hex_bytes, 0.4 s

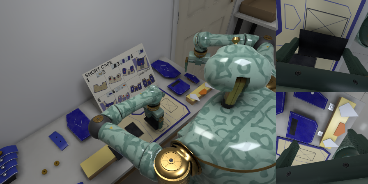R 284 778 852, 0 100 0, 96 0 -28, 110. L 17 880 589, -1 100 -1, 63 -1 -78, 99. Base. Camera 1746, -6 74 67, 100 8 0

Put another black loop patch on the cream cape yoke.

80080080080080080000098D7FF90E800800800272800800800
